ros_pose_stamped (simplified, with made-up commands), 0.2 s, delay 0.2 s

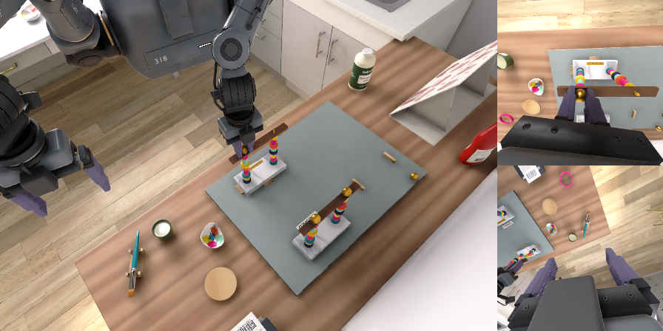R 530 -313 432, 0 0 -100, 0 -100 0, 94. L 422 28 206, 0 0 -100, -4 100 0, 21. Base. Camera 892 -130 894, -51 18 -84, 42 91 -6
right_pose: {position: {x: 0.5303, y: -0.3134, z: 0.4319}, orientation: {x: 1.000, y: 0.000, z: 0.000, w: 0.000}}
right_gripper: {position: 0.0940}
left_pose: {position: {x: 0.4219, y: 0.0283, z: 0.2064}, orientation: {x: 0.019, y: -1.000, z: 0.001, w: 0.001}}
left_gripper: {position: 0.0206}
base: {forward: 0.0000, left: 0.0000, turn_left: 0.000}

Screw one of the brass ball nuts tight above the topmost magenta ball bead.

right_pose: {position: {x: 0.5304, y: -0.3133, z: 0.4319}, orientation: {x: 1.000, y: 0.000, z: 0.000, w: 0.000}}
left_pose: {position: {x: 0.4219, y: 0.0293, z: 0.2054}, orientation: {x: 0.009, y: -1.000, z: 0.001, w: 0.001}}
left_gripper: {position: 0.0355}
